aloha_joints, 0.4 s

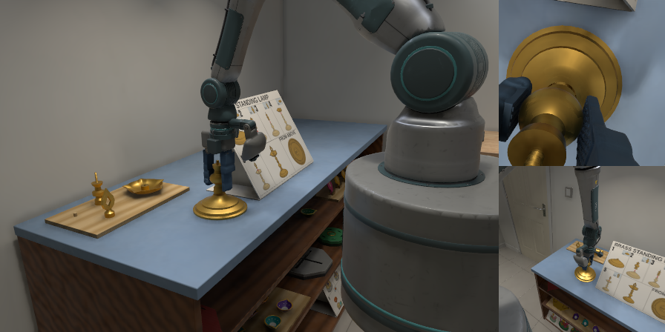R joints -1 44 111 -1 25 -90, 541 8 75, 1 -1 -100, -100 -4 0, 47. Torso joints 259. Base. Camera -177 711 439, 64 -71 -30, -75 -66 -3
[-0.020, 0.773, 1.931, -0.022, 0.430, -1.573, 0.52, 0.259, 0.000, 0.000, 0.000]

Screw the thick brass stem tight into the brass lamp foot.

[-0.056, 0.787, 1.895, -0.002, 0.454, -0.634, 0.49, 0.259, 0.000, 0.000, 0.000]
